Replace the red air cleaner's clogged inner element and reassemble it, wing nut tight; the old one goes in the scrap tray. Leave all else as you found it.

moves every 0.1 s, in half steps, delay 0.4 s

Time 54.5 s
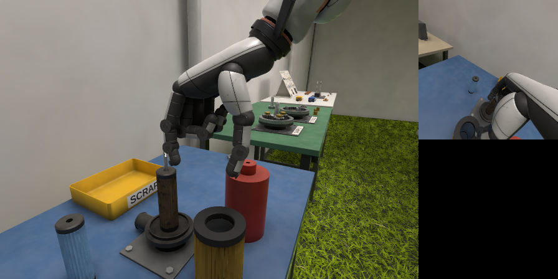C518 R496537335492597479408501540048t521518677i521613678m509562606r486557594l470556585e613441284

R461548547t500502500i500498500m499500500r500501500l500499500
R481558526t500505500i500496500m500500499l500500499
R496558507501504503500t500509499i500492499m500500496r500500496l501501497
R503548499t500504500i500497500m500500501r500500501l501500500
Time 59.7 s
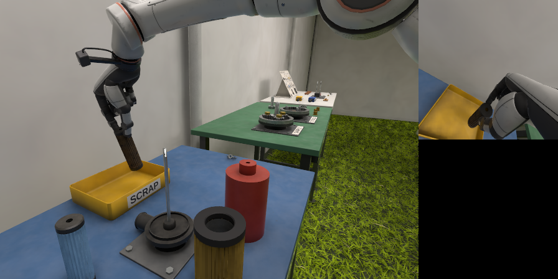C518 R439546405510599511424500565021t522538676i522595677m509564589r486560580l469559573e549481325

R507522508500494500500
R512546516500488500500t500510497i502490498r499501499
R512556519500488500500t499510498i501491499
R509548512502490501500t499509498i501492499
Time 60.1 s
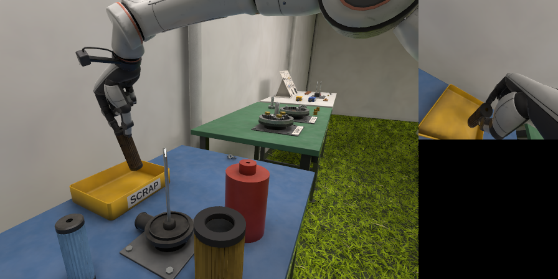C518 R439546405510599511424500565021t522538676i522595677m509564589r486560580l469559573e549481325

R506544506t500508498
R499540497
R484532475
R471524454t500507499
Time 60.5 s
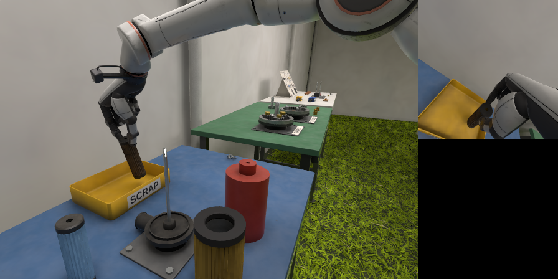C518 R441557409510599513419501558021t521538676i522596678m509564589r485561579l469559573e550481327

R465524445500500500500
R465534448t501507499i501492498
R470544453
R475550460t501510498i501491498
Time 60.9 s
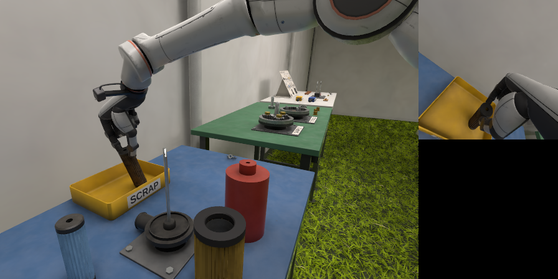C518 R438564404509599513419500558021t521538676i522596678m509564589r485561579l469559573e548483326

R484556475
R494558487
R500556496
R501546498
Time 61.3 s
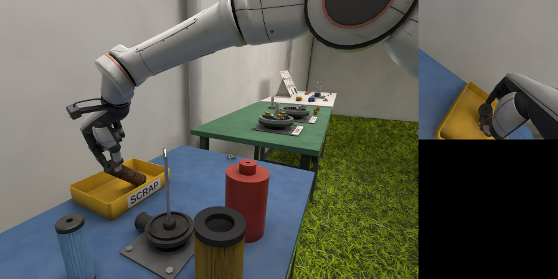C518 R431573394510599513419500558021t521537676i522595677m509564589r485561579l469559573e544486322

R502538501
R502530501t501507499i501494499
R503518499t500502500i500498500
R503506499t500499500i500501500
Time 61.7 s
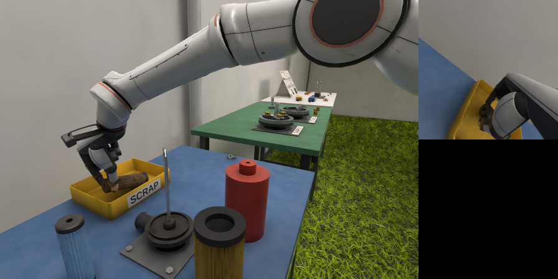C518 R430585392510599513419500558021t521538676i522595677m509564589r485561579l469559573e541491322

Rt500499500i500501500
Rt500498500i500502500
Rt500498500i500502500
Rt500494500i500505500m500499502r500499502l500499502
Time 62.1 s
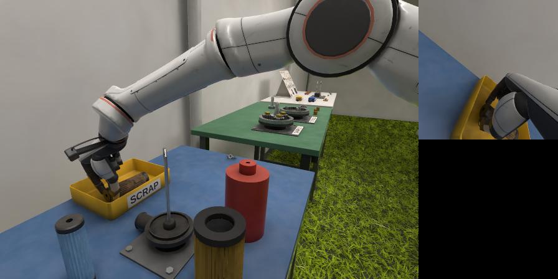C518 R430590392509599513419500558022t521537676i522596678m509564589r485561579l469559573e540493323

Ri500505500m500499508l500500504
Rm500499508r500497508l500499505
R503492499t501498500i500502500m500500509r500498506l502497508
R503466499t501497500i500503500m500499508
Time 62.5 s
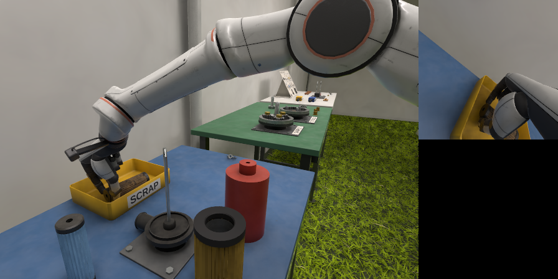C518 R430590393509599513419500558027t521534676i522599678m509564590r485560580l469559573e540493323

R503436499t500497500m500499507r500500503
R502408497m500500503r500500503l500500503
R503396490m500500502r500500503
R507396472r500500503
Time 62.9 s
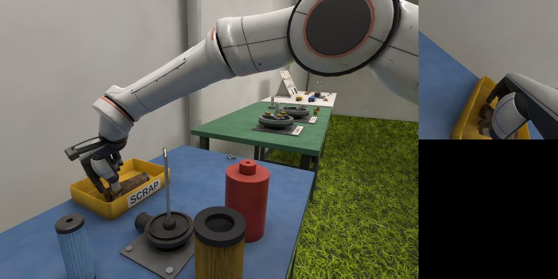C518 R430588392509599513419500558033t522529676i522604678m509563601r486558587l470556581e541491323

R512406451498498499500r500500503l501500501
R515430433492494502500
R521452420485488505500
R524476410480484507500
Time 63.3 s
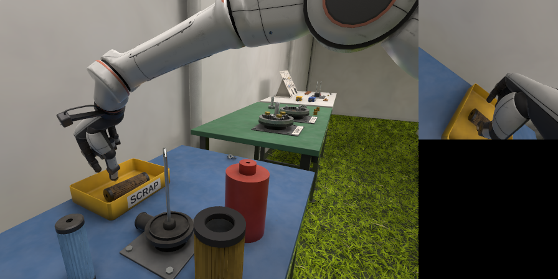C518 R430567390509599513419499558035t521527676i522606678m509562605r486558591l469556584e545482320

R524488401478482510500
R525498397479482509500
R526500395480484507500
R524500398482486508500
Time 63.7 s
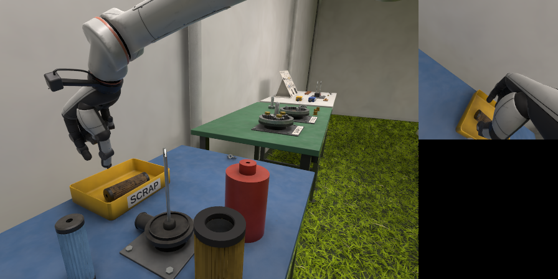C518 R434556373504600505414501551035t521527676i522606678m509562605r486558593l470556585e554469313

R525500399482486508500
R524500401483486506500
R522498409483486506500
R517498429485490505500
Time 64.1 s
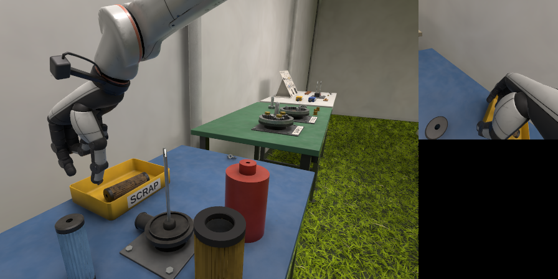C518 R438555350497600492409500540035t521527676i522606678m509562605r486558593l470556585e563459307

R512500451489494503500
R507502476493496500500
R504506493
hold
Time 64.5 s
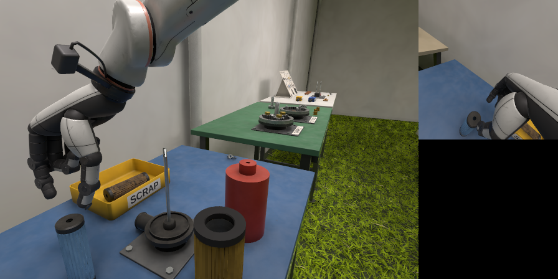C518 R442555330493598482405499532035t521527676i522606678m509562605r486558593l470556585e569454302

hold
hold
R512512503
R520528502t500503500i500498500
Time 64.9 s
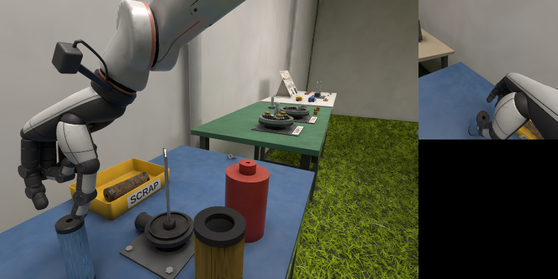C518 R443556327493598479405500530035t521527676i522606678m509562605r486558593l470556585e569453301

R515534502t500502500i500499500
R506530501t500506499i500495499m500500498r500500498l500500498
R502520501t500504500i500496500m499500500r500500501l501500500
R502508501500502500500t500508500i500492500
